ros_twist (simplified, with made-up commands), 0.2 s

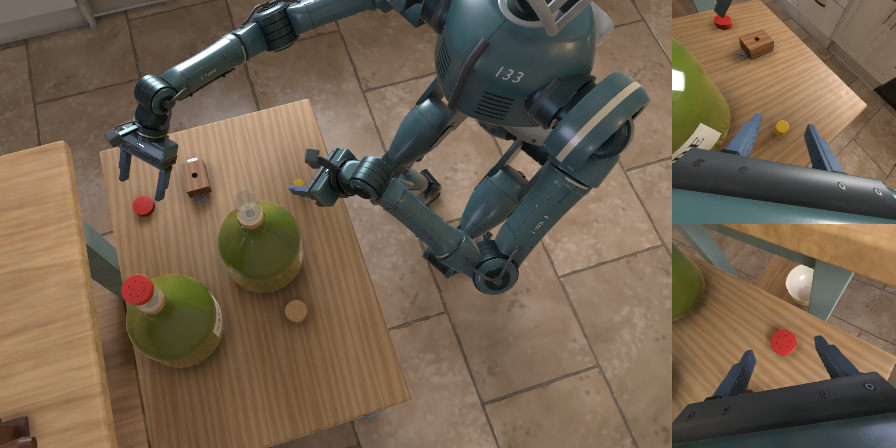R 693 -341 62, 58 21 -79, 34 -94 0, 82. L 429 -121 92, 23 -66 -71, -95 -32 -1, 60. Base. Camera 722 306 1144, -24 -27 -93, -76 65 1

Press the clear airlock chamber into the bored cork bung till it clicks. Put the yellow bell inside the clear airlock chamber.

right_twist: {linear: {x: 0.000, y: 0.000, z: 0.000}, angular: {x: 0.00, y: 0.00, z: 0.00}}
right_gripper: {position: 0.082}
left_twist: {linear: {x: 0.000, y: 0.000, z: 0.000}, angular: {x: 0.00, y: 0.00, z: 0.00}}
left_gripper: {position: 0.060}
cmd_vel: {linear: {x: 0.000, y: 0.000}, angular: {z: 0.00}}
